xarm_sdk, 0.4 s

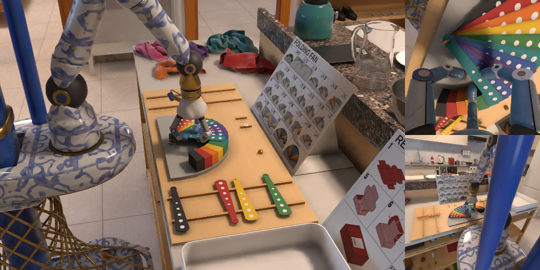R 409 -26 852, 3 5 -100, 100 8 3, 34, tips 0 -26 133, 22 13 133, -21 12 133. Base. Camera 216 -1170 1573, 16 84 -52, 98 -20 -2
arm.set_servo_cartesian([408.6, -26.1, 852.1, 178.2, -2.8, 94.6])
arm.set_gripper_position(205)
arm.move_thumb(0.0, -25.7, 132.6)
arm.move_index(22.1, 12.5, 132.5)
arm.move_middle(-21.2, 11.8, 132.5)
base.move(0.0, 0.0, 0.0)

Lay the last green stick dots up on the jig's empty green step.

arm.set_servo_cartesian([411.0, -32.0, 865.4, 178.2, -2.8, 93.6])
arm.set_gripper_position(239)
arm.move_thumb(0.0, -28.6, 132.8)
arm.move_index(24.6, 13.8, 132.6)
arm.move_middle(-24.2, 13.8, 132.5)
base.move(0.2, -0.1, 0.0)
